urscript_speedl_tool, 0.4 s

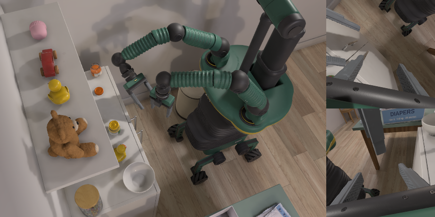R 17 1455 881, 60 51 -62, -72 0 -69, 83. L 79 1422 816, 1 100 0, 84 -1 -54, 78. Base. Camera 2361, 6 86 50, 100 -6 0

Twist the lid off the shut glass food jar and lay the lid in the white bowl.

speedl(in_tool([-0.001, 0.001, 0.002, 0.02, 0.00, -0.01]), a=5) # right
rq_move(63) # right
speedl(in_tool([0.000, -0.009, 0.016, 0.01, 0.00, 0.30]), a=5) # left
rq_move(74) # left
set_base([0.000, 0.000, 0.000])
